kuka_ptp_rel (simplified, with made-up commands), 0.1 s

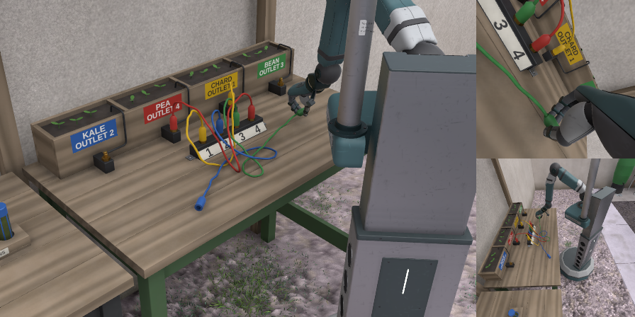R joints -29 51 122 -35 -28, 501 241 894, 28 -17 -95, 63 78 4, 15, tips 15 31 124, 23 61 125, 5 61 125. Torso joints 767. Base. Camera -1223 365 1783, 85 4 -53, 6 -100 1

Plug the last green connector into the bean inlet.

PTP_REL {A1 1.67, A2 0.20, A3 -2.74, A4 1.18, A5 3.97}
GRIP(0.2)
